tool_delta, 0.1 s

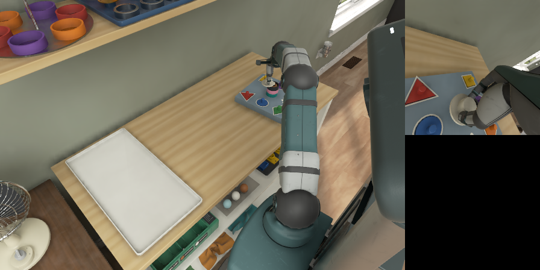R 304 750 1091, 0 100 -1, 12 1 99, 16, tips 15 23 124, 15 65 126, 7 45 63. Base. Camera 898, -1 72 69, 100 2 0

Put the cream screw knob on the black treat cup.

R471527504499499504485t500509498i501491498m500500500 B500500500
